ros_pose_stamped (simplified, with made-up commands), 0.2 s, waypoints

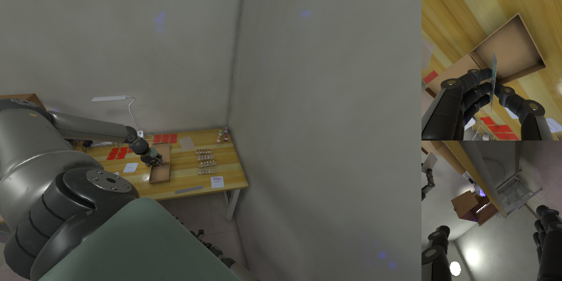R 164 319 772, -16 97 -16, -50 -22 -84, 126, tips 0 -75 145, 23 74 147, 0 74 147, -23 74 147. L 349 649 882, 26 20 -95, -96 -6 -27, 0, tips 0 9 144, 23 -8 147, 0 -7 146, -23 -8 146. Camera 119 53 1573, 58 43 -69, 60 -80 0
right_pose: {position: {x: 0.1637, y: 0.3189, z: 0.7722}, orientation: {x: -0.746, y: 0.153, z: 0.228, w: 0.607}}
right_gripper: {position: 0.1261}
right_thumb: {thumb_x: 0.0000, thumb_y: -0.0753, thumb_z: 0.1451}
right_index: {index_x: 0.0230, index_y: 0.0737, index_z: 0.1467}
right_middle: {middle_x: 0.0000, middle_y: 0.0737, middle_z: 0.1467}
right_ring: {ring_x: -0.0230, ring_y: 0.0737, ring_z: 0.1467}
left_pose: {position: {x: 0.3495, y: 0.6492, z: 0.8819}, orientation: {x: -0.727, y: 0.667, z: -0.029, w: 0.161}}
left_gripper: {position: 0.0000}
left_thumb: {thumb_x: 0.0000, thumb_y: 0.0093, thumb_z: 0.1444}
left_index: {index_x: 0.0230, index_y: -0.0079, index_z: 0.1468}
left_middle: {middle_x: 0.0000, middle_y: -0.0070, middle_z: 0.1461}
left_ring: {ring_x: -0.0230, ring_y: -0.0075, ring_z: 0.1464}

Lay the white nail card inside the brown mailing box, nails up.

right_pose: {position: {x: 0.1637, y: 0.3189, z: 0.7723}, orientation: {x: -0.746, y: 0.153, z: 0.228, w: 0.607}}
right_index: {index_x: 0.0230, index_y: 0.0736, index_z: 0.1468}
right_middle: {middle_x: 0.0000, middle_y: 0.0736, middle_z: 0.1468}
right_ring: {ring_x: -0.0230, ring_y: 0.0736, ring_z: 0.1468}
left_pose: {position: {x: 0.3524, y: 0.6543, z: 0.8796}, orientation: {x: -0.824, y: 0.542, z: -0.044, w: 0.159}}
left_thumb: {thumb_x: 0.0000, thumb_y: 0.0043, thumb_z: 0.1424}
left_index: {index_x: 0.0230, index_y: -0.0032, index_z: 0.1449}
left_middle: {middle_x: 0.0000, middle_y: -0.0060, middle_z: 0.1459}
left_ring: {ring_x: -0.0230, ring_y: -0.0044, ring_z: 0.1449}
